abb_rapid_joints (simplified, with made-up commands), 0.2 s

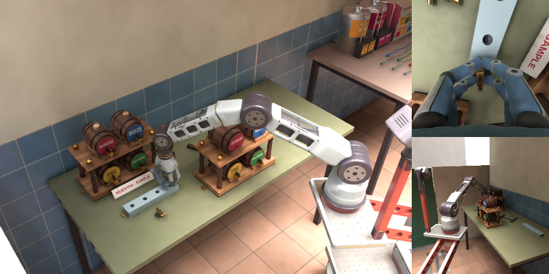R joints 12 57 64 0 59 27, 1001 -151 53, -1 0 -100, 78 -63 0, 0, tips 19 -5 146, 18 8 146, -18 14 147, -18 -15 147. Torso joints 366. Base. Camera 925 1134 1329, -5 -78 -63, -100 6 0
MoveAbsJ [12.1,57.1,63.8,-0.1,59.4,26.7], v10, fine, tool0;
g_MoveTo 0.0;
Set_thumb [18.6,-4.9,146.3];
Set_index [18.4,7.6,146.4];
Set_middle [-18.4,13.6,146.5];
Set_ring [-18.4,-14.8,146.7];
Set_torso [365.5];
Set_base [0.0,0.0,0.0];

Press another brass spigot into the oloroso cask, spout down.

MoveAbsJ [12.0,56.0,63.7,-0.1,60.6,26.8], v80, fine, tool0;
g_MoveTo 0.3;
Set_thumb [18.6,-1.8,144.9];
Set_index [18.4,3.1,144.4];
Set_middle [-18.4,8.3,145.2];
Set_ring [-18.4,-9.1,145.0];
